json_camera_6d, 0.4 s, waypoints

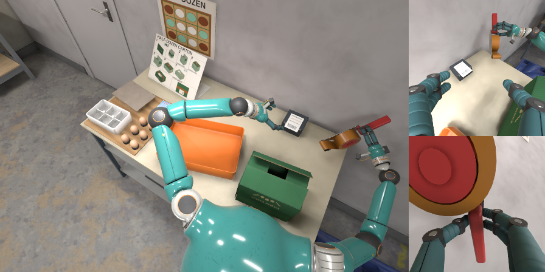R 759 -28 1086, -11 -87 49, -53 -37 -77, 16, tips 0 -17 144, 12 15 145, -12 16 145. L 317 -83 1013, 79 12 60, 22 85 -47, 95, tips 0 57 145, 12 -55 146, -12 -56 146. Base. Camera 1117, -1 -56 -83
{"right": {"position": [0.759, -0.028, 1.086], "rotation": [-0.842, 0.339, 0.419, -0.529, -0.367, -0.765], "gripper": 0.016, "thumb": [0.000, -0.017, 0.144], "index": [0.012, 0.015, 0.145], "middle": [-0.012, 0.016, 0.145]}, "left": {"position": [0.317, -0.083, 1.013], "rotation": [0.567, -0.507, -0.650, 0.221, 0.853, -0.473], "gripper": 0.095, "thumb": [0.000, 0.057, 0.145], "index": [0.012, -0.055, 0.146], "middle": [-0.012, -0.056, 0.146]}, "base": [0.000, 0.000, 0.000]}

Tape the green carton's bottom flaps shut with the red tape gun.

{"right": {"position": [0.759, -0.028, 1.085], "rotation": [-0.843, 0.339, 0.419, -0.528, -0.368, -0.765], "gripper": 0.001, "thumb": [0.000, 0.006, 0.132], "index": [0.012, -0.003, 0.137], "middle": [-0.012, -0.002, 0.137]}, "left": {"position": [0.317, -0.083, 1.013], "rotation": [0.567, -0.507, -0.650, 0.221, 0.853, -0.473], "gripper": 0.095, "thumb": [0.000, 0.056, 0.145], "index": [0.012, -0.056, 0.146], "middle": [-0.012, -0.055, 0.146]}, "base": [-0.001, 0.001, -0.003]}
